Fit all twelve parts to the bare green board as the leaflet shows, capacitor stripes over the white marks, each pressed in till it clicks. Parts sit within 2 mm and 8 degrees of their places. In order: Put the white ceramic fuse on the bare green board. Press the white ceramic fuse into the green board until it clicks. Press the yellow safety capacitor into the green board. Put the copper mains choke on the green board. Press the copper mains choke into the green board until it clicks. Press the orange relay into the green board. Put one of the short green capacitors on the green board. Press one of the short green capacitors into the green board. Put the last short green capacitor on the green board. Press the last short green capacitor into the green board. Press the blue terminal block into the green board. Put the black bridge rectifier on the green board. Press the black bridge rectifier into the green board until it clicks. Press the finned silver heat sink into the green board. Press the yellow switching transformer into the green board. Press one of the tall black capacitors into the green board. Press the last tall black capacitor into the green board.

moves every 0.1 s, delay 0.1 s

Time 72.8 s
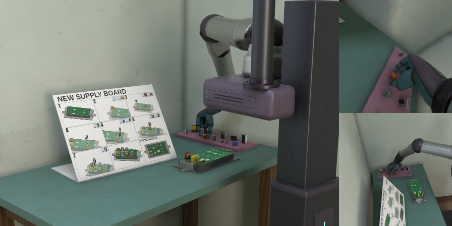C511 R537621736496600496431500573014t515526625i515567625m506543574r490540566l479539560e537509661

hold
Ri500495500
Rt500506500i500495500
Rt499500500i500495500
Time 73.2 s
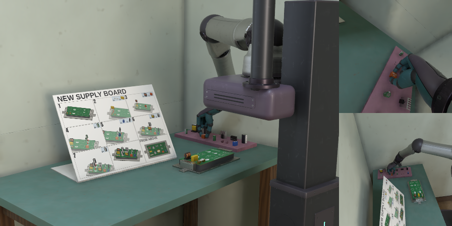C511 R537621736496600496431500573006t515533625i516563625m506543574r490540566l479539560e537509661

Ri500497500
Rt500506498i500496499m500500499r500500499l500500499
Rt501508498m500500497r500500497l500500498
Rt501509498i501496499l500500497
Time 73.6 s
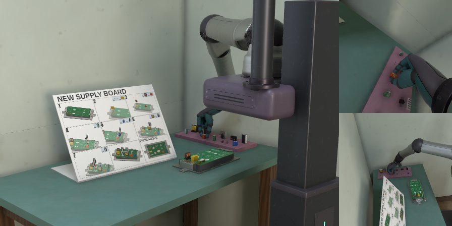C511 R537621736496600496431500573004t515533625i515561626m506543573r490540565l479539559e537509661

Rt501507498m500500497r500500497
Ri501495498m500500497r500501498l500501498
Rr500501498
hold
